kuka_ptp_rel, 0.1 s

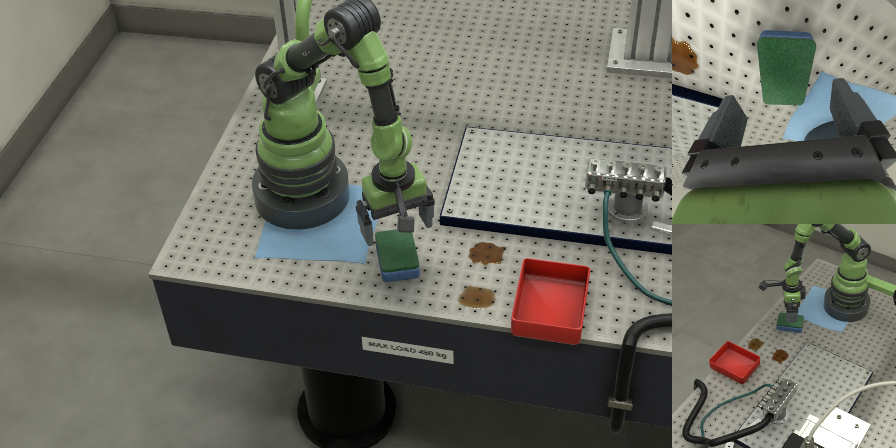R joints 31 40 128 -4 14 21, 214 -131 90, 0 0 -100, -82 -57 0, 94. Camera 560 -1381 1343, -25 68 -69, 96 26 -8

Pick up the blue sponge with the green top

PTP_REL {A1 0.17, A2 2.00, A3 -0.46, A4 0.23, A5 -1.76, A6 4.36}
